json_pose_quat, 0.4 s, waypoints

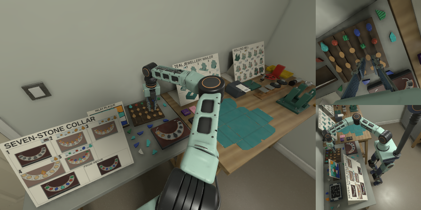R 594 -190 913, 0 0 -100, -23 -97 0, 24. Base. Head -29 43. Camera -8 95 1557, 64 -35 -68, -48 -88 0
{"arm": {"position": [0.594, -0.190, 0.913], "rotation": [0.002, 0.993, -0.118, 0.001], "gripper": 0.024}, "base": [0.000, 0.000, 0.000], "head": [-0.501, 0.752]}

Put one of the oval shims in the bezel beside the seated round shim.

{"arm": {"position": [0.597, -0.189, 0.897], "rotation": [0.002, 0.995, -0.102, 0.001]}, "base": [-0.001, 0.000, 0.000]}
